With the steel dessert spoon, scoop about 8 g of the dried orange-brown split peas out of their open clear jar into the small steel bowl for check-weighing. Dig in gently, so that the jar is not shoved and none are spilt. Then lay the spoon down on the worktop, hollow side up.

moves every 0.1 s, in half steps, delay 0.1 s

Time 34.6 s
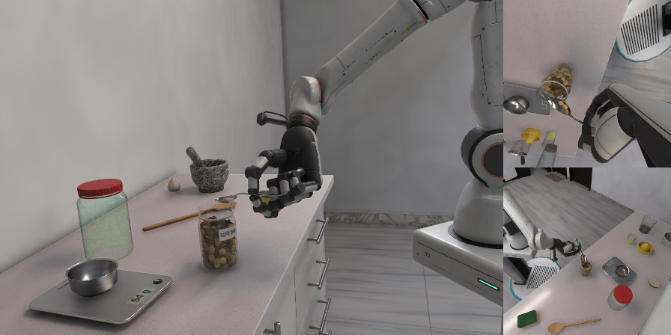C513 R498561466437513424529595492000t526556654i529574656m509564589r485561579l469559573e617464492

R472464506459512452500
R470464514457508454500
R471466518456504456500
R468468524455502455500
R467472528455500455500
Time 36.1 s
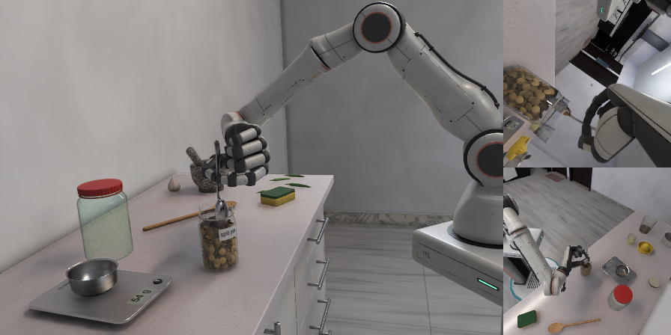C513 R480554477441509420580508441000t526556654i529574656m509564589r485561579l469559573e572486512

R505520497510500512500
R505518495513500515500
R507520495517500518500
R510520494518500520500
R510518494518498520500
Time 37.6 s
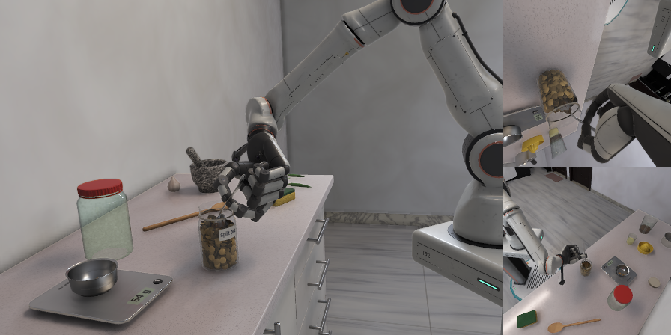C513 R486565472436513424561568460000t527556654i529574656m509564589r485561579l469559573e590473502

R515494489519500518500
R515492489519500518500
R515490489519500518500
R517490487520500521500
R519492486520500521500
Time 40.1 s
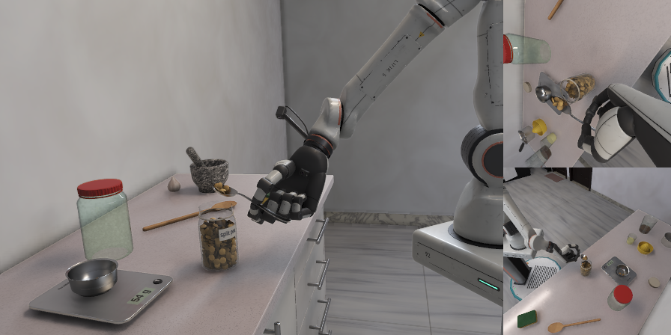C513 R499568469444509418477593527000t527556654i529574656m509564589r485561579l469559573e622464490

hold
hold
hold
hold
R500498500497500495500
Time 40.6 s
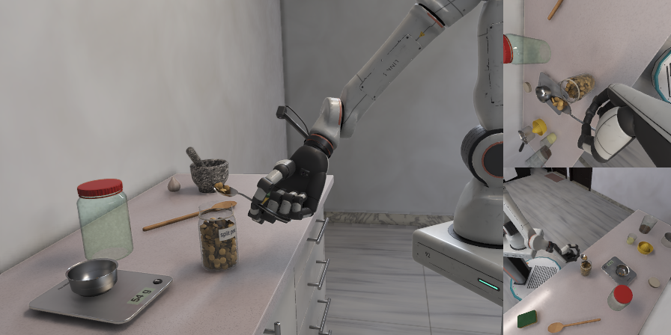C513 R499567469444509418477594527000t527556654i529574656m509564589r485561579l469559573e623464490

R502494498494500490500
R504490499491500484500
R505488497487500477500
R502486498484502472500
R500486498484502472500
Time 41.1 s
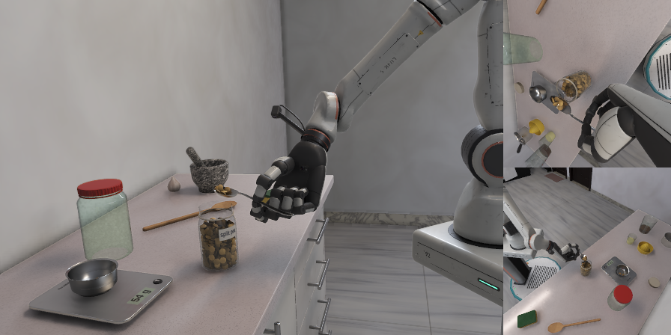C513 R500566469444510418488597520000t527556654i529574656m509564589r485561579l469559573e622464490

R498484500484500472500
R498484502484500472500
R495484503486500472500t505514492
R496484501487498477500
R496482501486498479500
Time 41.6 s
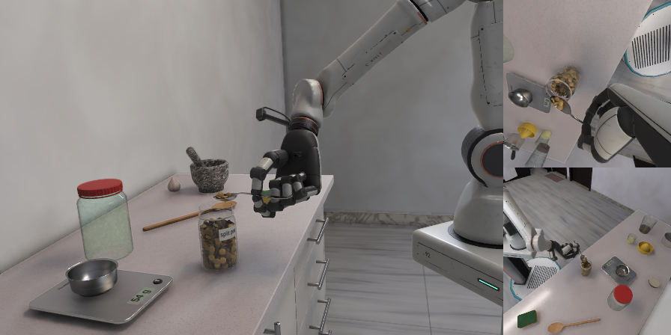C513 R500562469445513417515599505000t527556654i529574656m509564589r485561579l469559573e617464492

R495482503486498479500
R495484503488498479500
R493484503488500479500
R493484505488500479500
R491484504488498481500
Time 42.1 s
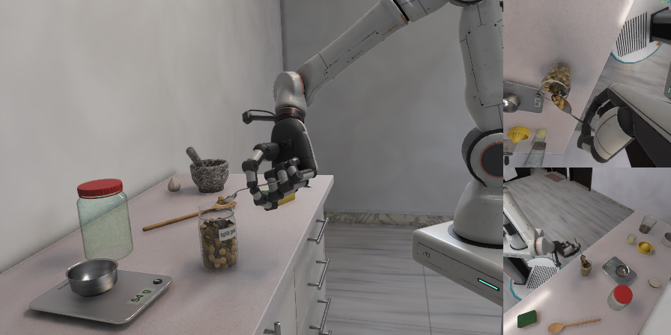C513 R498558469448514416535593494000t527556654i529574656m509564589r485561579l469559573e610465494

R491486504488498481500
R491486504488500481500
R493488505491500484500
R495492503492498488500
R498496502
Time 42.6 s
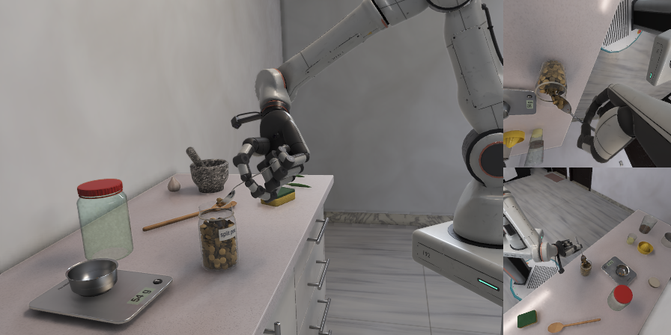C513 R496555471451515414552584485000t528556654i529574656m509564589r485561579l469559573e602468498

hold
hold
hold
hold
hold
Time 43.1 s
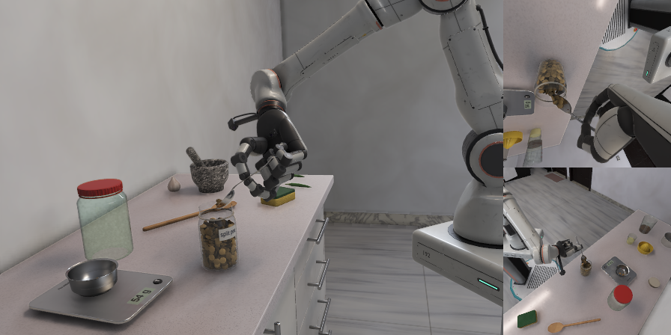C513 R496554471452514414554583484000t528556654i529574656m509564589r485561579l469559573e600468498

hold
hold
R500496500498500498500
R498494502495498497500
R495492503493496494500
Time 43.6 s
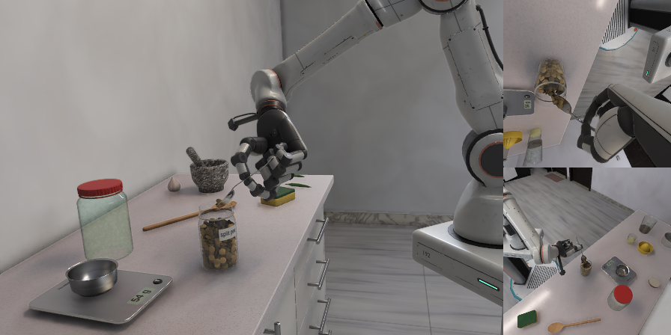C513 R496554471452514414554582483000t528556654i529574656m509564589r485561579l469559573e599468498

R493490505492494492500
R493490503491494494500
R495494503493496496500
R500496500497498497500
hold
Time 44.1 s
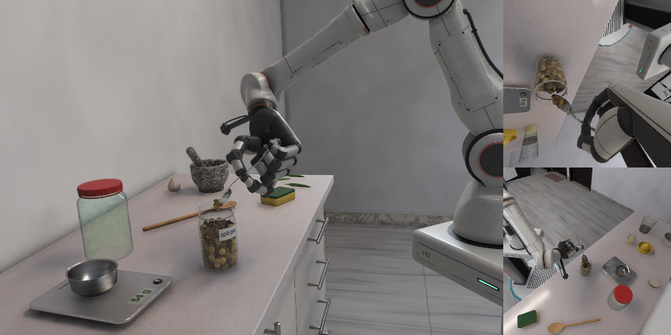C513 R494552472456511411560578480000t528556654i529574656m509564589r485561579l469559573e593471501

hold
hold
R500498502497500495500
R497496503494498490500
R495496503494498490500
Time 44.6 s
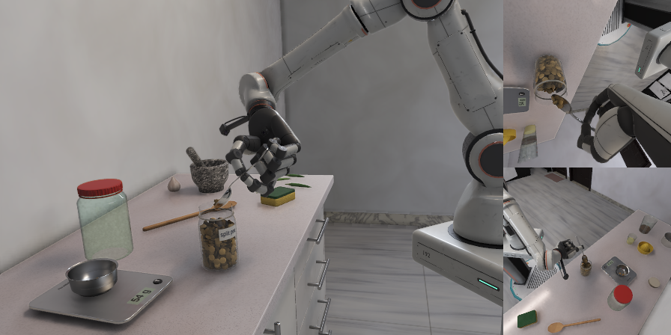C513 R494552472457511411561576479000t528556654i529574656m509564589r485561579l469559573e592471501

R495496503494498490500
R498496502
hold
R502498498
hold
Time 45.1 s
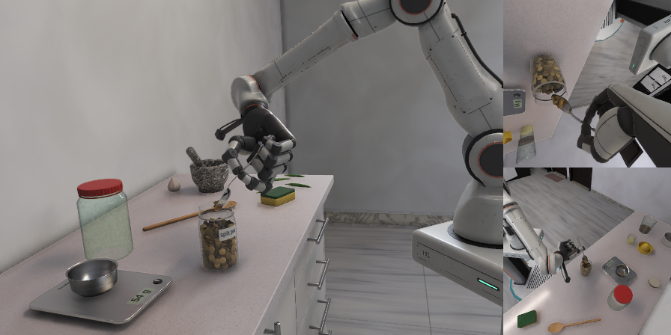C513 R493551472459510410567571477000t528556654i529574656m509564589r485561579l469559573e588473503

hold
hold
R498496502497500495500
R495494503496498489500
R493494505495498487500
R493494503494498489500
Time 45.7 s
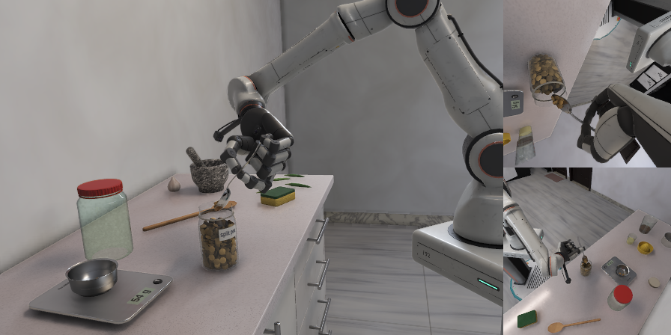C513 R492551473460510409570567477000t528556654i529574656m509564589r485561579l469559573e587474504

R495496503
R500498500498500498500
hold
hold
R502498500
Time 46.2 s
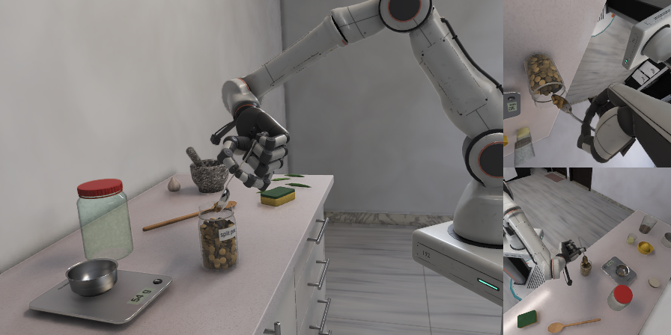C513 R491550473461510409574563475000t528556654i529574656m509564589r485561579l469559573e583476505

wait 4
R500496500498502498500
R498494500497504493500t503514493
R492492500494508490500
R489492502492510488500
R489494502494508489500
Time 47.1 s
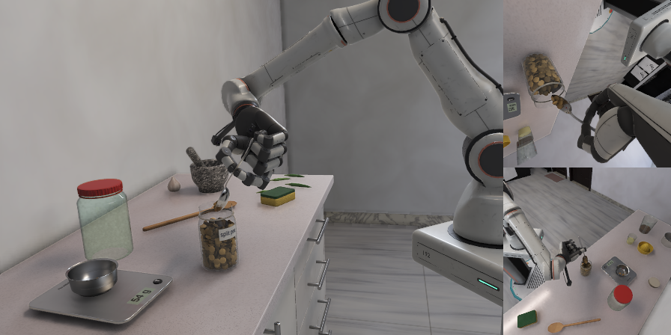C513 R490549473458510410575559471000t527556654i529574656m509564589r485561579l469559573e583477505

R494496501496506491500
R498496500497504495500
hold
hold
hold
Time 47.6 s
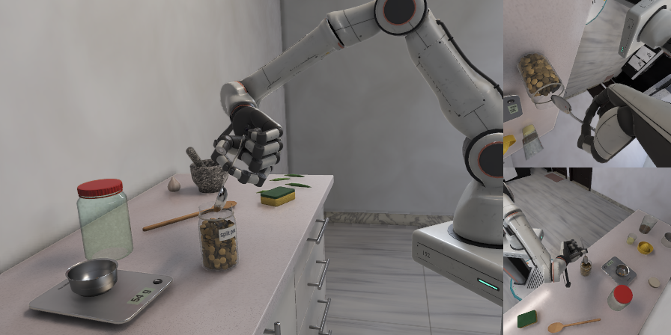C513 R488549474454510412578553466000t527556654i529574656m509564589r485561579l469559573e581477506

hold
hold
hold
R500498500497504497500
R496498499493508492500
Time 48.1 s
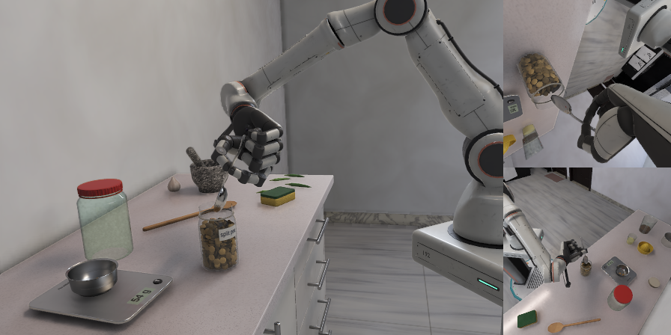C513 R488549474454509412578552465000t527556654i529574656m509564589r485561579l469559573e582477506

R492498500489512485500
R489498502485514482500
R489500506482514480500
R486502507480512477500
R486506509482508478500
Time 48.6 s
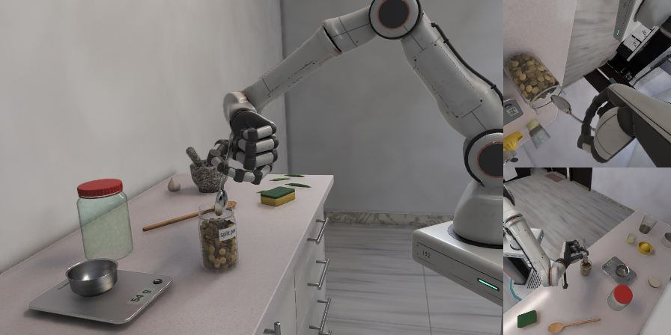C513 R484549475445506417580534450000t527556654i529574656m509564589r485561579l469559573e579479508

R487512512484504480500
R490516510487500487500
R492520507490500492500
R497520503496500499500
R502520500503500505500
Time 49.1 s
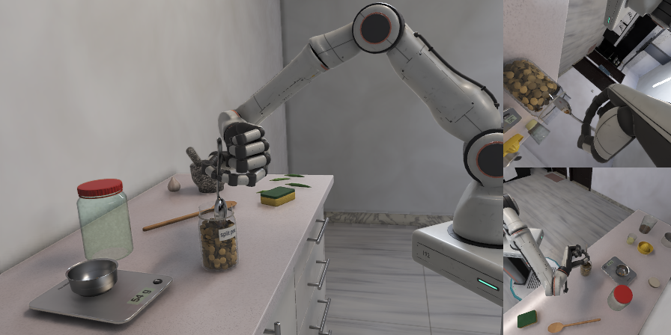C513 R481553477444504417582516446000t527556654i529574656m509564589r485561579l469559573e572486512

R504520499507500508500
R505520497508502510500
R507520497512502513500
R509522496515500518500
R510520494516500520500
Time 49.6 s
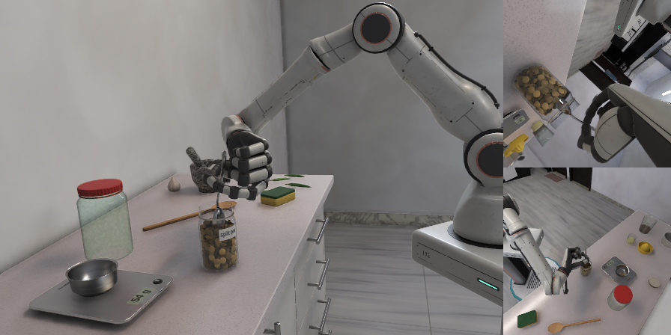C513 R481559477444505418580528447000t527556654i529574656m509564589r485561579l469559573e572486512

R510518492517500518500
R510514492519500518500
R512512492518500520500
R514506491518500520500
R514502491518500520500
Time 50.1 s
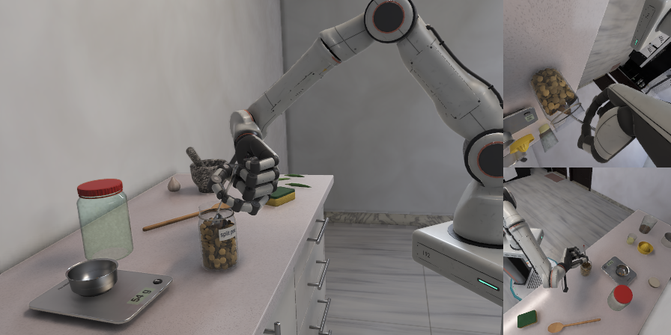C513 R483564475443507418572551453000t527556654i529574656m509564589r485561579l469559573e577481509

R515500489520500521500
R515500489520500519500
R515498489519500518500
R515496489518500520500
R515496489518500520500
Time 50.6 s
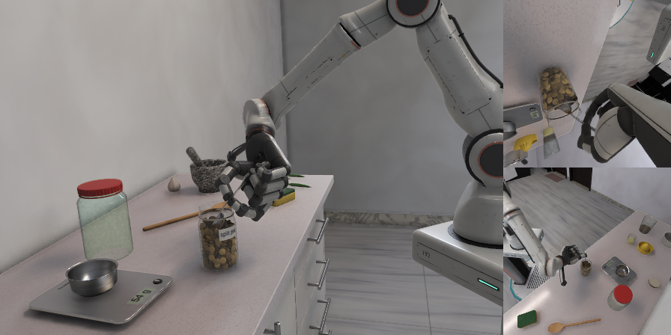C513 R487564472441509420561571464000t527556654i529574656m509564589r485561579l469559573e587474504

R515496489520500521500
R515494489518500520500
R517494489518500520500
R517494489520500521500
R519492488518500520500
